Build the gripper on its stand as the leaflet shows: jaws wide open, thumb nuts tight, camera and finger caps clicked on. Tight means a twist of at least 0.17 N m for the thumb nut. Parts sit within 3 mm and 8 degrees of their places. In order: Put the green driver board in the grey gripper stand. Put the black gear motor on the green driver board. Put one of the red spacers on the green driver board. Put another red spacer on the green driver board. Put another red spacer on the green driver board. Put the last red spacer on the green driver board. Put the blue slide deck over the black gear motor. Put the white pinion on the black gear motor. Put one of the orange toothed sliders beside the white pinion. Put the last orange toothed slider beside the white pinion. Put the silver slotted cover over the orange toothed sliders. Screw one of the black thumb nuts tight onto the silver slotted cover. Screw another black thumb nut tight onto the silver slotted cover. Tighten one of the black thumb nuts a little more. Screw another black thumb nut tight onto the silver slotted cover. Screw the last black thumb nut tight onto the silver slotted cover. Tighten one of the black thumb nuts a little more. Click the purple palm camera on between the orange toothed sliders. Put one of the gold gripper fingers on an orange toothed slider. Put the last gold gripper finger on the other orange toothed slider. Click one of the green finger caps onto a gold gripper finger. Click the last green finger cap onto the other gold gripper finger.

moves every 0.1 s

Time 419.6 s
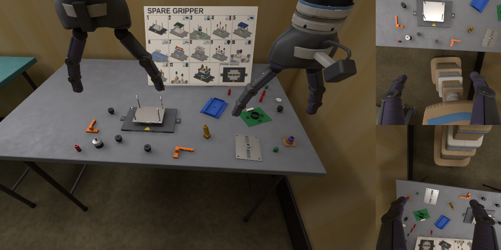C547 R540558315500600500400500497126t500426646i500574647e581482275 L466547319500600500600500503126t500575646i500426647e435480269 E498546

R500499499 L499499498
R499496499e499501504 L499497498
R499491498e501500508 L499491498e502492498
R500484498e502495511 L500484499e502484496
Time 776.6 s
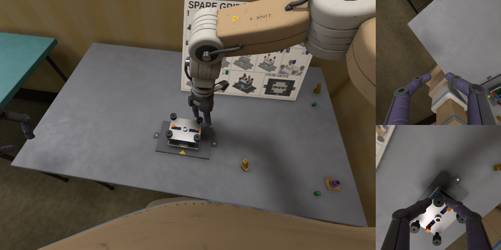C561 R508629329501600500554500416026t500479646i500521647e552533311 L393602296500600500567500574029t500523646i500478646e364515255 E495560

R501499499500439501500
R502499499500439500500
R502498499500440500500
R501498499500440500500
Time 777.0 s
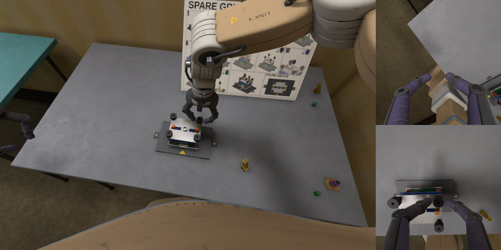C561 R508629329500600500599500488027t500478646i500522647e550528310 L393602296500600500567500574029t500523646i500478646e364515255 E495560

R501498499500440501500e496496498
R501499499500439500500e499501500
R501499499500439500500t500505500i500495500
R501499499500439500500
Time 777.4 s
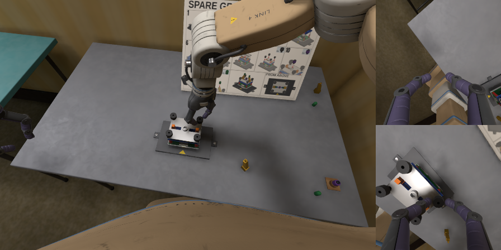C561 R508628329500600500573500568025t500479646i500521647e549525309 L393601296500600500567500574029t500523646i500478646e364515255 E495560

R501498499500444500500t500505500i500495500
R501498499500464500500i500495500
Rt500504499i500494498
R502499499t500510496i500484494
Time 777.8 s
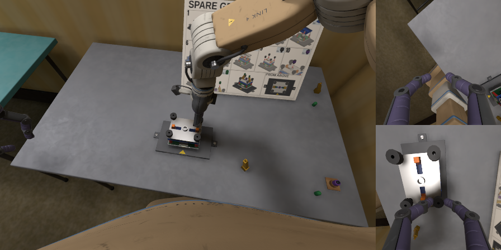C560 R508628329500600500528500596019t500482647i500518647e547522308 L393601296500600500567500574029t500523646i500478646e364515255 E495560

Rt500517492i500476488
Rt500518492i500475488
Rt500518492i500474488
hold
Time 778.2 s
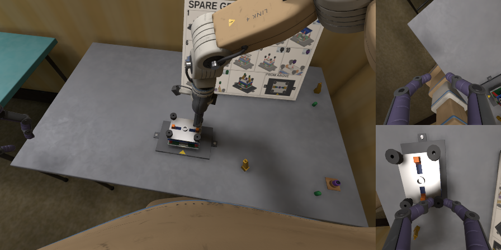C561 R508628329500600500529500596016t500484646i500516646e547522308 L393601296500600500567500574029t500523646i500478646e364515255 E495560

hold
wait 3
R502498499500516501500t500525488i500465481
R502498498500533501500t500527486i500461477
R502499499500542500500t500527485i500461476
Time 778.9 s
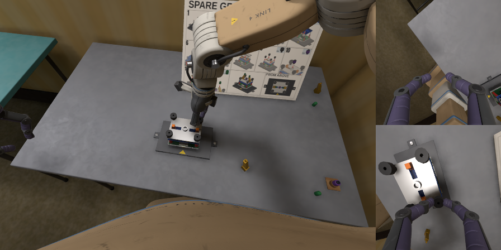C561 R508628329499600500556500583015t500485646i500516646e549524309 L393601296500600500567500574029t500523646i500478646e364515255 E495560

R502498499500543500500t500527485
R502498498500543500500
R502498499500544500500
R502498499500543500500
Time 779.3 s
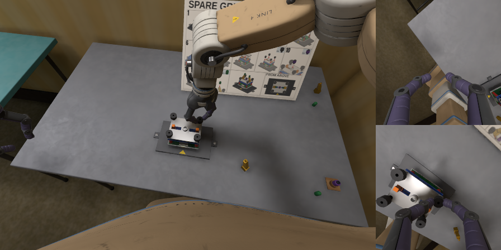C561 R508628329500600500594500535015t500484645i500515646e551528310 L393601296500600500567500574029t500523646i500478646e364515255 E495560

R502498499500543500500
R501498498500543500500
R501498499500541500500
R501499499500491500500
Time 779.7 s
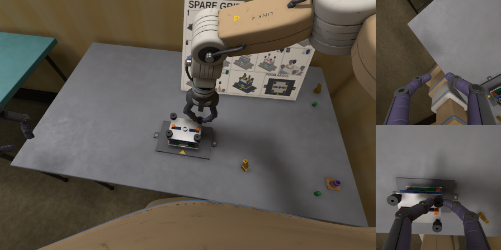C561 R508628329500600500598500482015t500485645i500516646e553532311 L393601296500600500567500574029t500523646i500478646e364515255 E495560

hold
hold
hold
hold
R501498499500508500500
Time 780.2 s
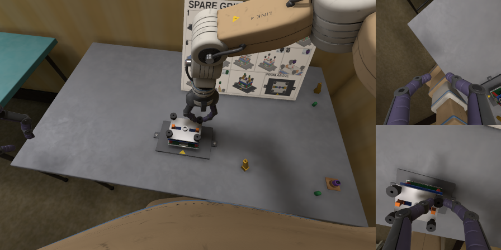C560 R508629329500600500600500505015t500484645i500516646e552530311 L393601296500600500567500574029t500523646i500478646e364515255 E495560

R501498499500515500500
R501499499501519500500
R501498499501518501500
R501498499500512501500
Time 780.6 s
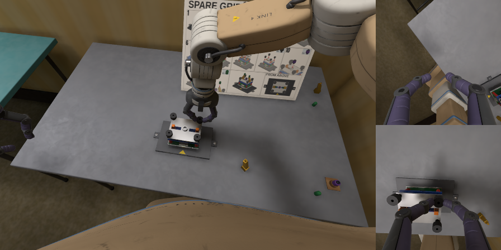C560 R508628329500600501598500481015t500485645i500516646e553532311 L393601296500600500567500574029t500523646i500478646e364515255 E495560

hold
hold
R501498499500493500500
R501498499501486500500
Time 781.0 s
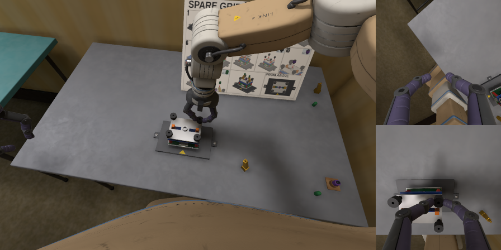C561 R508628329500600500598500481015t500485645i500516646e552532311 L393601296500600500567500574029t500523646i500478646e364515255 E495560

R501498499501483500500
R501498499500484500500
R501498499500490500500
hold
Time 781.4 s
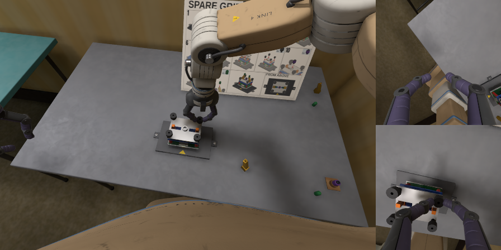C561 R508628329500600500600500502015t500485645i500516646e552531311 L393601296500600500567500574029t500523646i500478646e364515255 E495560

hold
R501499499500506500500
R501499499500513500500
R501498499500517500500
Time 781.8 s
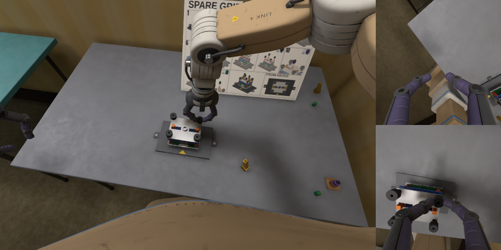C560 R508629329500600500600500494015t500485645i500516646e552531311 L393601296500600500567500574029t500523646i500478646e364515255 E495560

R501498499500517501500
R501499499500511501500
hold
hold
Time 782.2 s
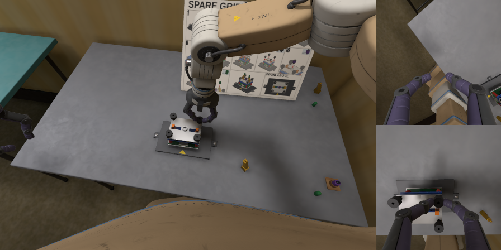C560 R508629329500600500598500478015t500485645i500516646e553532311 L393601296500600500567500574029t500523646i500478646e364515255 E495560

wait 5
Rt500514494i500479491
Rt500499500i500499500
Rt500498500i500502500
Rt500496500i500503500
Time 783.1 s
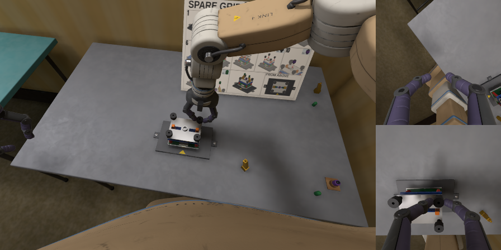C560 R508628329500600500598500478020t500482646i500518647e553532311 L393601296500600500567500574029t500523646i500478646e364515255 E495560

Rt500496500i500503500
R501499499
Ri500502500
Rt500499500
Rt500499500
Rt500499500i500501500
hold
Rt500499500
